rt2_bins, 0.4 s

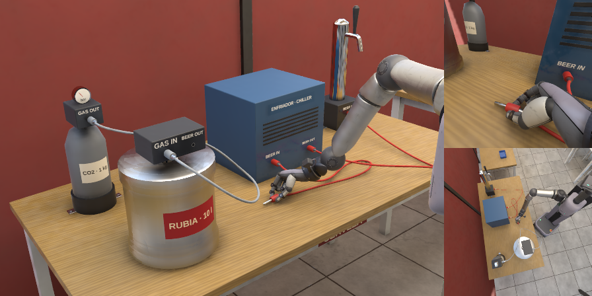R 543 -299 14, 33 58 -75, 88 -48 1, 4, tips 13 29 104, 13 53 105, 6 37 54, -8 35 48. Base. Camera 107 914 749, 41 -82 -41, -90 -43 -4

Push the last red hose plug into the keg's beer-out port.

0 126 131 148 130 129 114 255 128 128 128 128 128 128 128 129 127 128 129 127 128 128 128
